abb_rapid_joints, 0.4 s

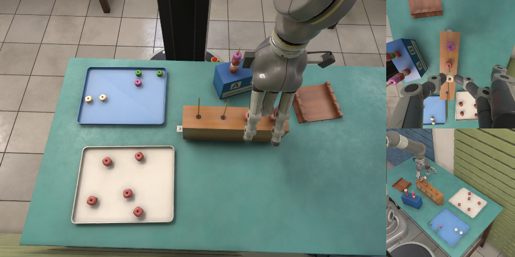R joints -47 28 -16 107 -4 51 5, 501 296 1017, 4 1 -100, 99 15 5, 15, tips 0 -21 175, 30 103 174, 0 17 177, -30 95 176. Torso joints 828. Base. Camera 797 184 1512, -36 -5 -93, -17 98 1
MoveAbsJ [-47.4,28.0,-15.8,107.3,-4.3,50.9,5.1], vmax, fine, tool0;
g_MoveTo 15.2;
Set_thumb [0.0,-21.5,175.3];
Set_index [30.3,102.8,173.5];
Set_middle [0.0,17.0,177.3];
Set_ring [-30.3,94.9,175.9];
Set_torso [828.3];
Set_base [0.0,0.0,0.0];

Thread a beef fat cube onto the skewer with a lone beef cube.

MoveAbsJ [-45.8,33.9,-13.7,108.8,0.1,41.9,6.4], vmax, fine, tool0;
g_MoveTo 0.4;
Set_thumb [0.0,-13.9,172.7];
Set_index [30.3,107.6,170.2];
Set_middle [0.0,7.5,174.4];
Set_ring [-30.3,95.2,175.9];
Set_base [0.1,0.1,0.0];
